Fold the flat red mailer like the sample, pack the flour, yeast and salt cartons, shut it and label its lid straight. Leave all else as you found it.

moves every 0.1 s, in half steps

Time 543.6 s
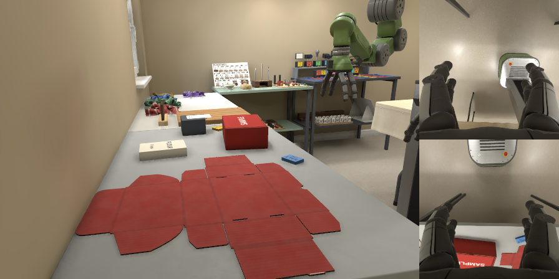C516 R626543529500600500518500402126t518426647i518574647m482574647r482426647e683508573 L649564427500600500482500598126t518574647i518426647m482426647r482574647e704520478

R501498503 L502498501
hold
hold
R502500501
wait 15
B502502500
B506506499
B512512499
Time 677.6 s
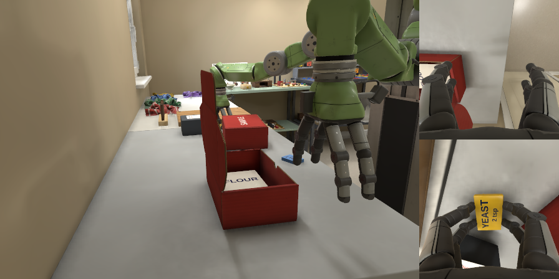C516 R514581592500600500561500421045t518469646i518530646m482530646r482469646e572511542 L548549358500600499514499401126t518574646i518426646m482427646r482574646e606509403

R502406494
R504398482
R503408457498492499500
R504428428498486499500
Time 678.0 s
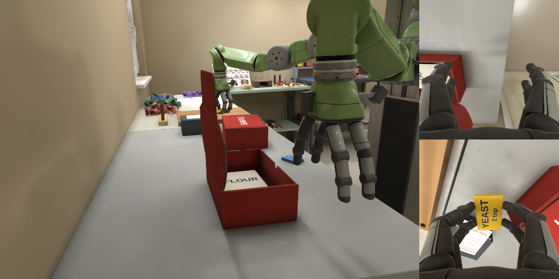C516 R514562586499600500564500423045t518469646i518530646m482530646r482469646e574506539 L548549358500600499514499401126t518574646i518426646m482427646r482574646e606509403

R506458403499482497500
R505482392501480498500
R504496388500478500500e534502446 Le500502500
R507500387498480499500
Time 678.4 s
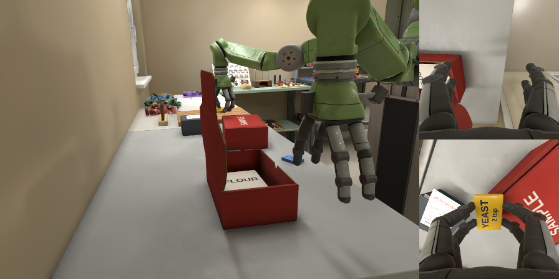C516 R515558564499600501574501433045t518469646i518530646m482530646r482469646e580506527 L548549358500600499514499401126t518574646i518426646m482427646r482574646e606509403

R507500387498480499500
R508502389498480499500
R506500389498480499500
R506502389498480499500
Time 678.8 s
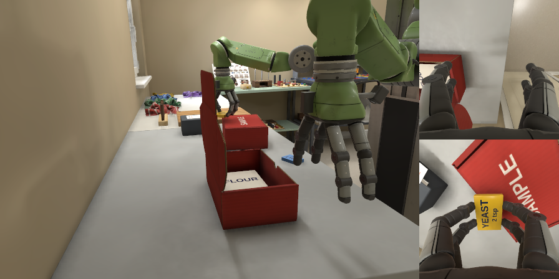C516 R515558541500600500583501444045t518469646i518530646m482530646r482469646e588507518 L548549358500600500514499401126t518574646i518426646m482427646r482574646e606509403

R506502389498480499500
R505500391498480499500
R505500391498480499500
R505500391498480499500
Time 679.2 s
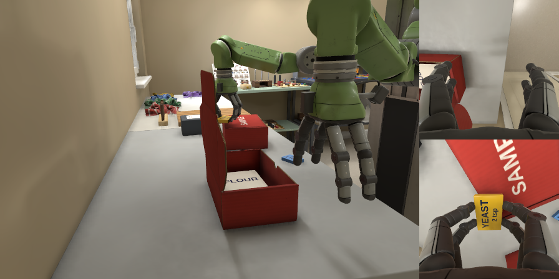C516 R516558517500600501590500456045t518469646i518530646m482530646r482469646e592508513 L548550358500600500514500401126t518574646i518426646m482427646r482574646e606509403

R508500389498480499500
R506500389498480499500
R505500391497480501500
R505500391497480501500
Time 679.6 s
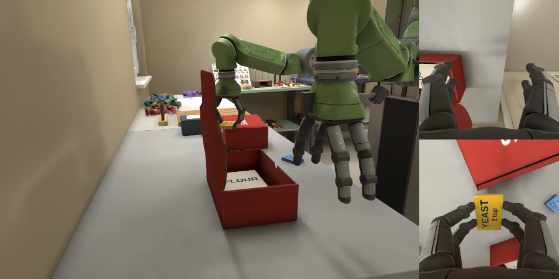C516 R517558494500600501595500470045t518469646i518530646m482530646r482469646e592509509 L548550358500600500514500401126t518574646i518426646m482427646r482574646e606509403

R505500391498480499500
R505500391498480499500
R505500391498480499500
R505500391498480499500
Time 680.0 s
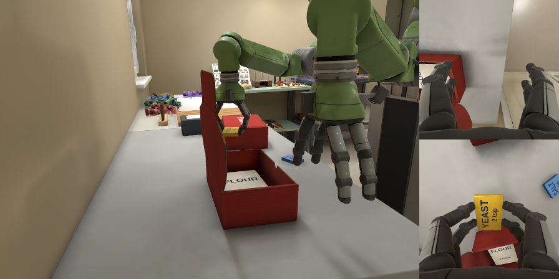C516 R517559471500600501599500484045t518469646i518530646m482530646r482469646e587509503 L548550358500600500514499401126t518574646i518426646m482427646r482574646e606509403

R505500391497480501500
R505500391497480501500
R505498391498480499500
R505498391498480499500
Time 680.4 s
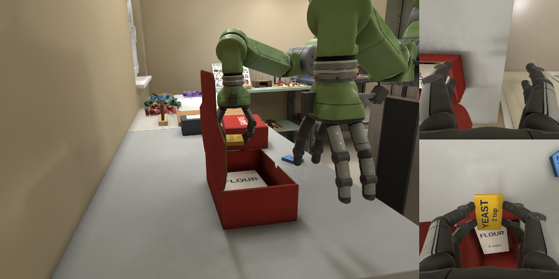C516 R518559448501600501600499499045t518469646i518530646m482530646r482469646e580508494 L548550358500600500514499401126t518574646i518426646m482427646r482574646e606509403

R505500391497480501500
R505500392497482501500
R504498407497484501500
R502496427496486501500
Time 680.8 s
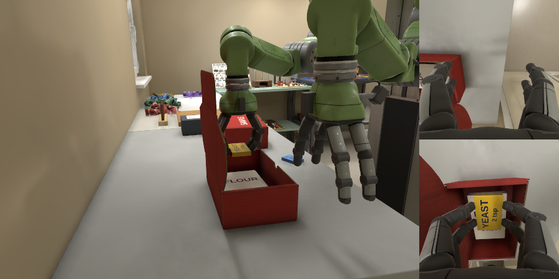C516 R519559426500600501599500512045t518469646i518530646m482530646r482469646e574505481 L548550357500600500514500401126t518574646i518426646m482427646r482574646e606509403

R503498459
R500498487
hold
hold
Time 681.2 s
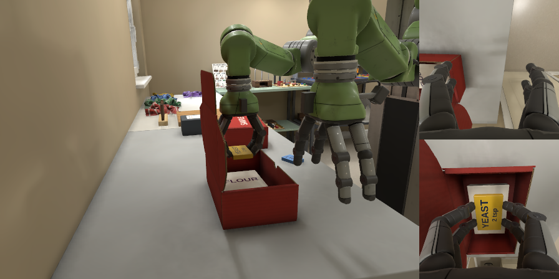C516 R519559423500600499599500514045t518469646i518530646m482530646r482469646e573505478 L548550358500600500514500401126t518574646i518426646m482427646r482574646e606509403

hold
hold
R501498503
R501498504
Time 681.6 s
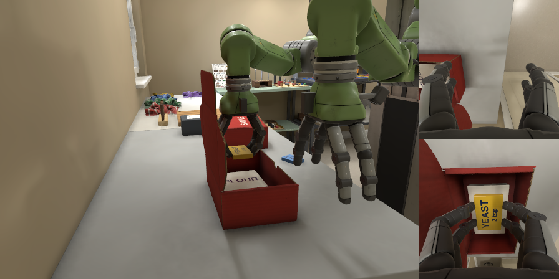C516 R519559423500600499599500514045t518469646i518530646m482530646r482469646e573505478 L548550357500600500514500401126t518574646i518426646m482427646r482574646e606509403

hold
hold
hold
R501526503
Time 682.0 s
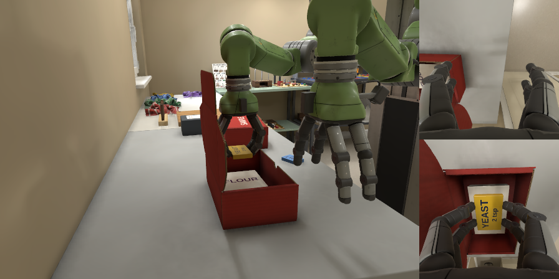C516 R519559423500600499599500514045t518469646i518530646m482530646r482469646e573505478 L548550358500600500514500401126t518574646i518426646m482427646r482574646e606509403

R503552503
R503562503500498500500
R501554503
R501544503500500500500
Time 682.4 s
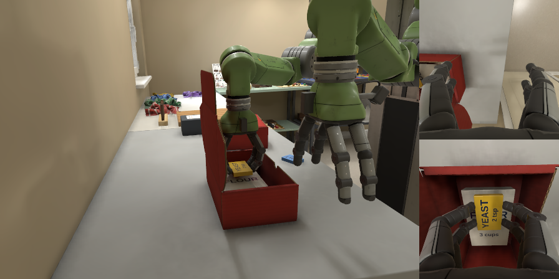C516 R519572423500600500599500515045t518469646i518530646m482530646r482469646e573509478 L548550357500600500514500401126t518574646i518426646m482427646r482574646e606509403

R501532503t500506498i500491498m500491498r500510498
R501518503t500502500i500497500m500497500r500503500
Rt500499500i500501500m500501500r500499500
Rt500499500i500501500m500501500r500499500
Rt500498500i500502500m500502500r500498500
